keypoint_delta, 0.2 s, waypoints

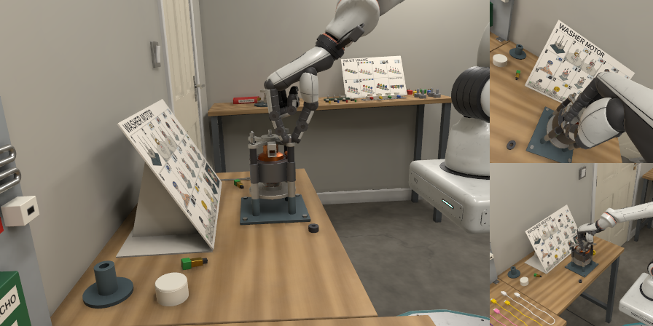R 89 170 830, -5 100 -4, -99 -5 12, 0, tips 16 53 175, 24 77 178, 10 64 90, -14 61 79, -32 60 72. Base. Camera 1165, -2 27 96, 100 6 0

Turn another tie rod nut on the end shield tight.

R500500501506501501497501502t500499500i500501500m500500500r500500500l501500500 B500500500
